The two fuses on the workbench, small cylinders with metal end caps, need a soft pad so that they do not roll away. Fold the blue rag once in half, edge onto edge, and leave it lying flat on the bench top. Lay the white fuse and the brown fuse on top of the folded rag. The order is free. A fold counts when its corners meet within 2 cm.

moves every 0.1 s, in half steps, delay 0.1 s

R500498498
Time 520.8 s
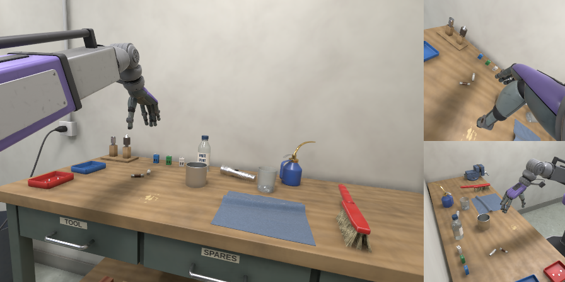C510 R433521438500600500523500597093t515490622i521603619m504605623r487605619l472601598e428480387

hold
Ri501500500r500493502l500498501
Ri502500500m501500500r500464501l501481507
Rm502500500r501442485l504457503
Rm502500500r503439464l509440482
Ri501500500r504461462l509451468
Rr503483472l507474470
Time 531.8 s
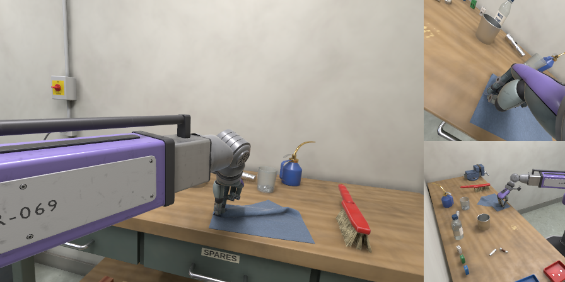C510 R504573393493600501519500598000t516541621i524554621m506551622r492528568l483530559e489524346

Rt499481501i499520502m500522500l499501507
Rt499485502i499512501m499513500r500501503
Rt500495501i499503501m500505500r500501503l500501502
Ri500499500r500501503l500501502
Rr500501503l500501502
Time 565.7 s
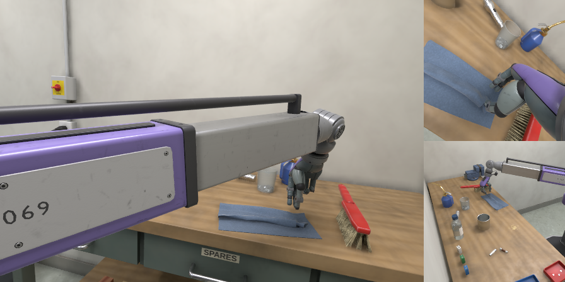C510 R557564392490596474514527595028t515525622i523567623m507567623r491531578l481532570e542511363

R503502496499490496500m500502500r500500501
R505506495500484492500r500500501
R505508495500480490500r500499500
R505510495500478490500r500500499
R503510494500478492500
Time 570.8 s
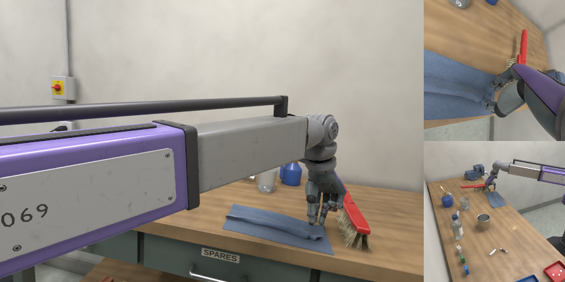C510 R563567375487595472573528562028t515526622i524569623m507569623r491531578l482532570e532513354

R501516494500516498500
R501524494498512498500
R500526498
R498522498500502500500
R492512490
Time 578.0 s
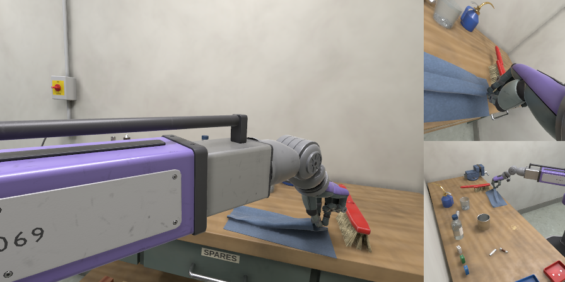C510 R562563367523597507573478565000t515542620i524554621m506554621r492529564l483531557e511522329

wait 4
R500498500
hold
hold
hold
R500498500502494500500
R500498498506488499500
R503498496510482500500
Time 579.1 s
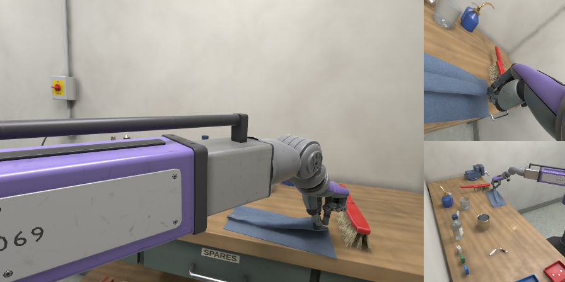C510 R562563367523597509571477567000t515543620i524555621m506554621r492528564l483531556e512522327

R503498496513476498500
R505496497515472499500
R505496497516468499500
R505498497518466499500
R507498497518466499500
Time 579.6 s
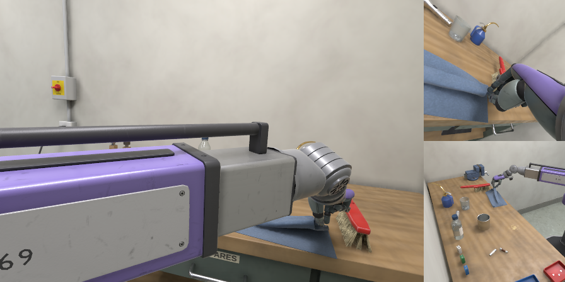C510 R563563367520595525553468578000t515543620i524555621m506554621r492528564l483531556e520525318

R507498495518466499500
R507498495518466499500
R507498497518466499500
R507498497518466499500
R507498497516470501500
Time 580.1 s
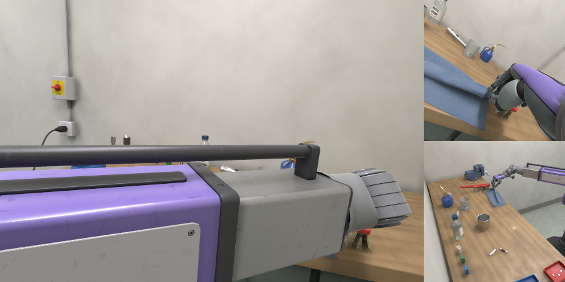C510 R564563367510589545528454585000t515543620i524555621m506554621r492528564l483531556e533531311

R504498499514472501500
R504500499512476500500
R504500499510480500500
R502500498508484500500
R500498498506488499500
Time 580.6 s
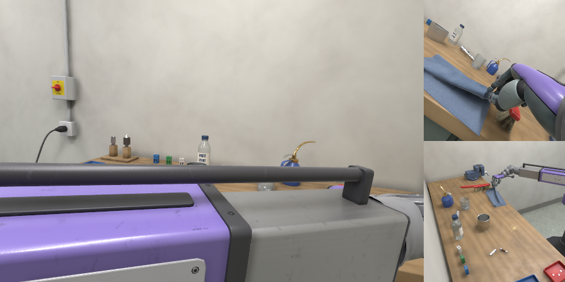C510 R565562367499583556509445583000t515543620i524555621m506554621r492528564l483531556e543535308

R500498500504492501500
hold
hold
hold
R498500498506502499500
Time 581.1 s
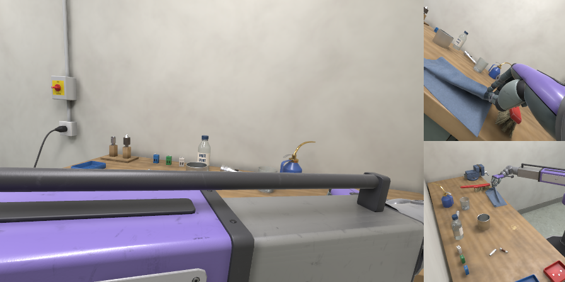C510 R565562367497582558505443582000t515543620i524555621m506554621r492528564l483531556e545536308

R498500498515504497500
R497502495521506496500
R497502495525506497500
R497502495529506495500
R497504495532506494500
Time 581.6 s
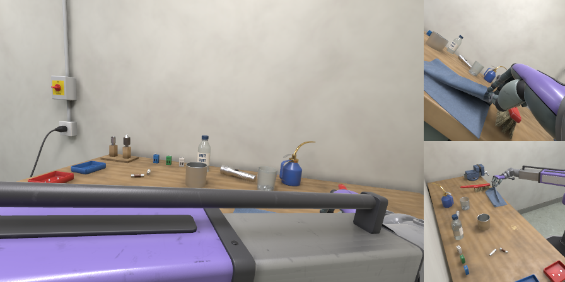C510 R565562367501571570507430571000t515543620i524555621m506554621r492528564l483531556e542544304

R497506495534508492500
R499506496534508492500
R499506496534508494500
R499504496534508494500
R496504497534508494500
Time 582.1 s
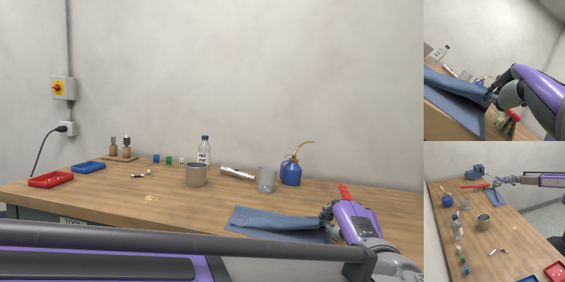C510 R565563366510547588506412547000t515543620i524555621m506554621r492528564l483531556e538560302

R496506497532508494500
R498506498529506495500
R498504498527506495500
R498504500523504496500
R498502500519504496500
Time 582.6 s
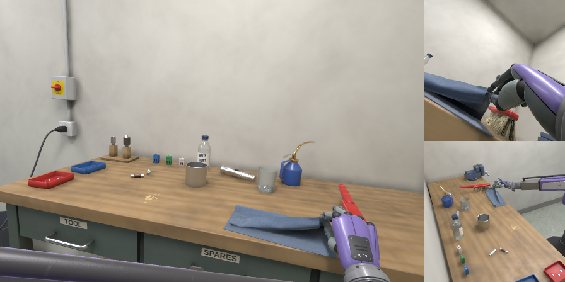C510 R565563366518521596504402521000t515543620i524555621m506554621r492528564l483531556e536572304

R498502500515504497500
R498502500513502498500
R498500500508502500500
hold
hold
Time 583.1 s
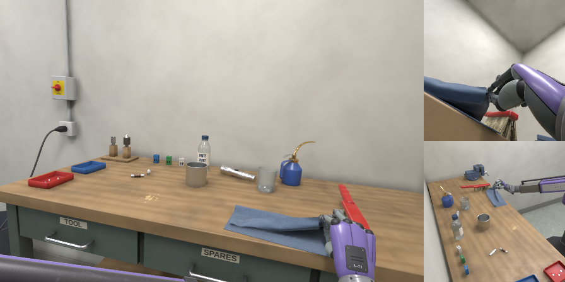C510 R565564366521510597503401510000t515543620i524555621m506554621r492528564l483531556e535577306

hold
hold
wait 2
R502498488496496499500
R504498476492494500500
R506498471490494500500
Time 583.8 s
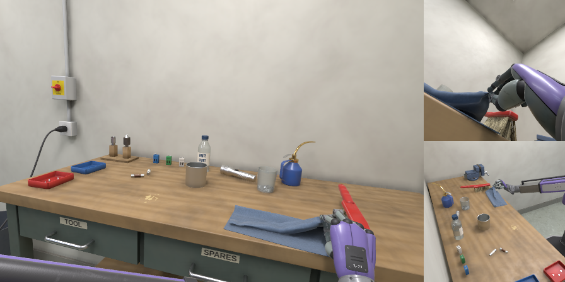C510 R566564364519512597502401512000t515543620i524555621m506554621r492528564l483531556e537576304

R505498474492496500500
R503498484494496501500
R501498494
hold
hold
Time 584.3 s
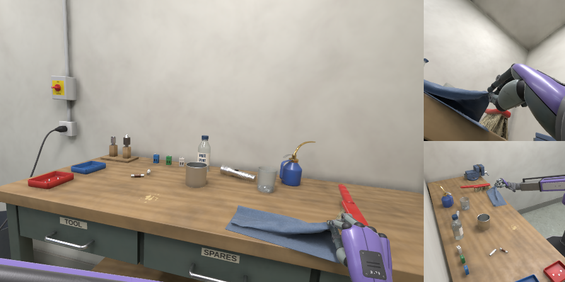C510 R567564360516518597502402518000t515543620i524555621m506554621r492528564l483531556e539574300

R498498500
hold
hold
R498498502
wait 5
R499504496493500503500
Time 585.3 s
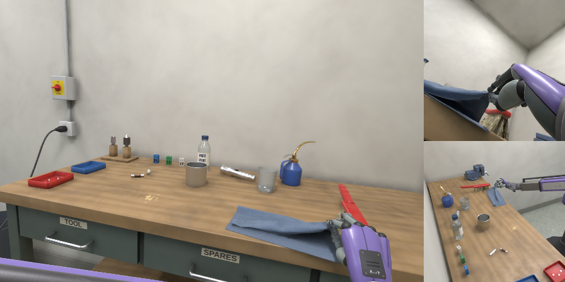C510 R566564360516518597502402518000t515543620i524555621m506554621r492528564l483531556e538574300

R499512494485500503500
R498520491477498506500
R498526491472496507500
R500526492472498507500
R501524494475498505500
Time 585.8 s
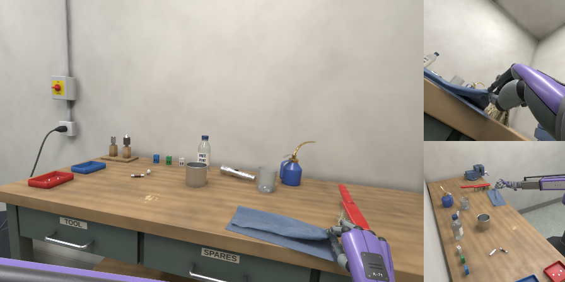C510 R566570358513537592507407536000t515543620i524555621m506554621r492528564l483531556e538569296

R498516498481498504500
R500510498487500504500t501510496i498493498
R498504500491500502500t501504498i499498500m500500499r500501502l500500502
R498498500t500492500i499507501m501509501r499502506l500500505
R498494500t500484502i500513502m501514502r499501508l499501512
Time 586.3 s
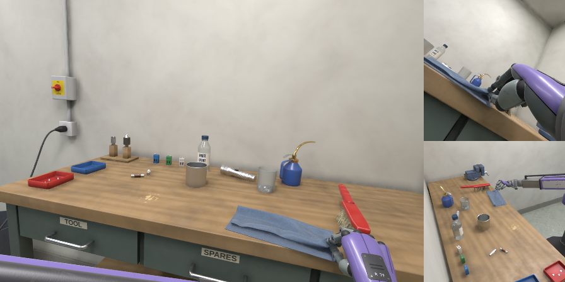C510 R566573358511547588509412546000t515542620i524556621m506556621r492529567l483531558e538566295

R498492498t500483502i500514502m501514502r499500508l500500508
R497490495t500489502i500509501m500508501r500500506
R497492493t500496500i500503500r500501503l500501502
R496492489r500501503l500501502
R493494484r500501502l500501504
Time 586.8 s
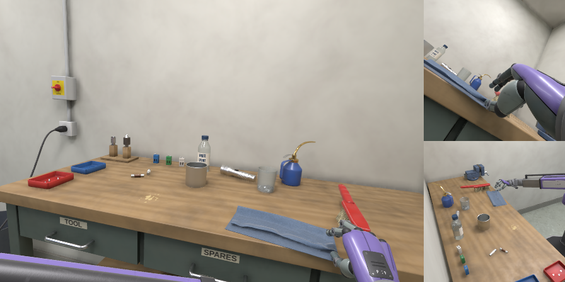C510 R566571356511547587509412546028t515526622i524569623m506569623r491530576l482532567e538565294

R492494478r500501502l500501504
R490494476l500501502
R493494484l500501501
Rl500500501
hold
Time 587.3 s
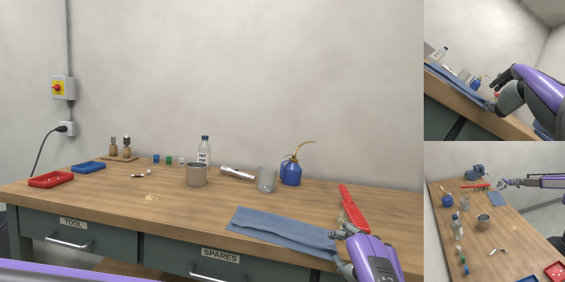C510 R564570352511547588509412546028t515526622i524569623m506569623r491531579l482532571e536564290

R500500500
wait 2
R496488501499504504500t500499501i500501500m500501500
R494478501497510507500t500495501i500505500m500504500
R489466502494516511500t500492500i500508500m500508500
R487460504491522513500t500490500i500510500m500510500
R484460509491526517500t500489500i500511500m500511500
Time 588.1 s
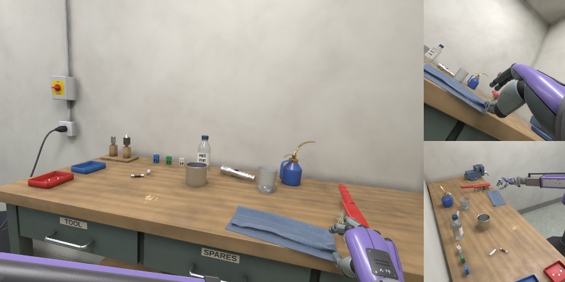C510 R563566352515551585518414548039t515521622i524575623m506575623r491531579l482532571e529557291

R483464515490528519500t500488500i500511500m500511500
R484478521490530519500t500488500i500511499m500511500
R483488527488532518500t500488499i500511498m500511499
R484496530488532520500t500489500i500511498m500511500
R484496530488530520500t500489500i500510498m500511500
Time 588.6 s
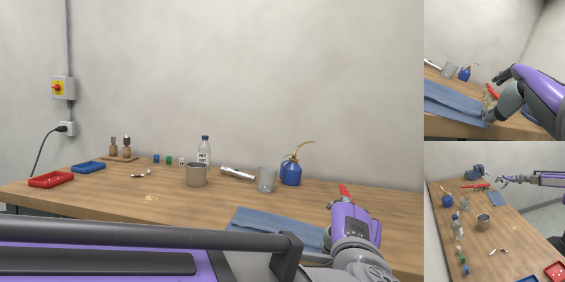C510 R560560357526562574545424548074t515503622i524592622m506592623r491531579l482532571e512545298

R484496530488530520500t500489500i500510497m500511500
R482496529488532520500
R484496530488532520500
R484496530488530518500
R486492530489528516500
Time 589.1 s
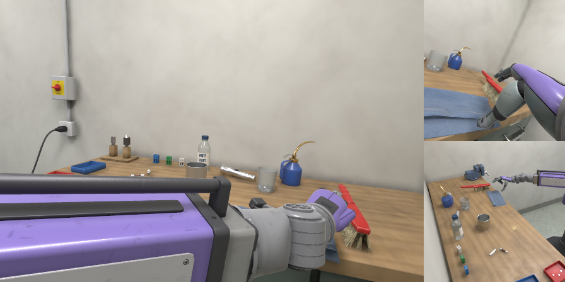C510 R556560364532575559570440539093t515490622i524603619m506605623r491531579l482532571e500537311

R487494528491526517500
R487494528491526517500
R487496528488528518500
R489494528488532520500
R491496527488532520500
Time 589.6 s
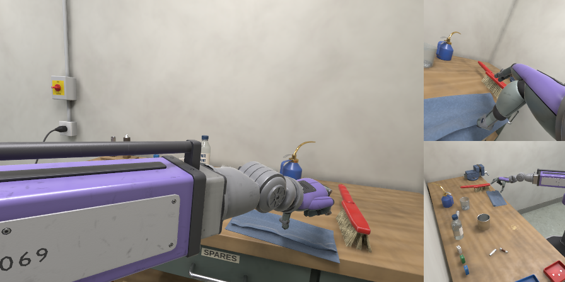C510 R552559371531584543586455525093t515490622i524604619m506605623r491531579l482532571e494529326

R491496527488532520500
R489496528488532520500
R489502526488532520500
R490510522488530520500
R490514520488530520500
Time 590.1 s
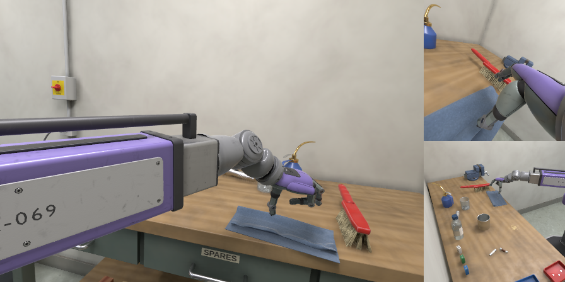C510 R549560378525593526596473502093t515490622i524604619m506605623r491531579l482532571e493522344

R490516520488530520500
R490518519488530520500
R490518519488528520500
R490516519488528518500
R491514515490526519500
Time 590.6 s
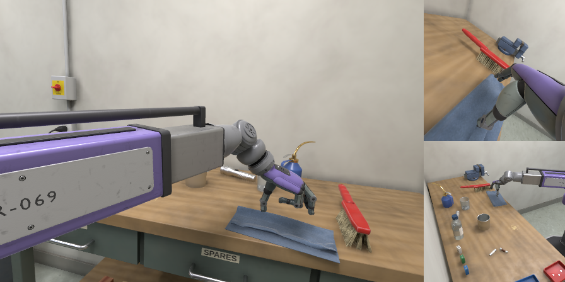C510 R546564382513598511597489478093t515490622i524604619m506605623r491531579l482532571e496520362

R491518513491522517500
R493522513491518515500
R496528509494514509500
R499534504497508506500
R500534500
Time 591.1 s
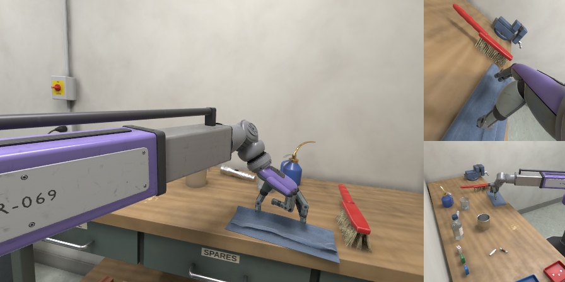C510 R544571385503600503592498462093t515490622i524604619m506605623r491531579l482532571e500523371

R500526498
R498516498
hold
R498500491500498500500
R496500481500494500500
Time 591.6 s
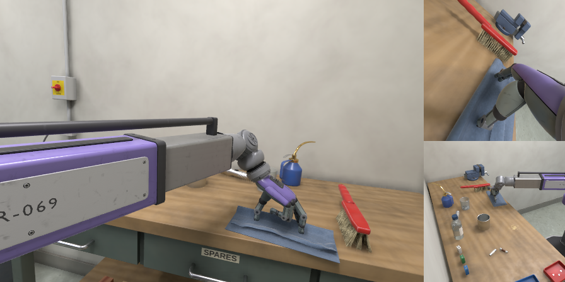C510 R544576385502600503592499462093t515490622i524604619m506605623r491531579l482532571e500526371

R492500466500490500500t499500500
R490500455500486498500
R489500453500484498500
R487500453500484500500
R489500459500488500500t498501500
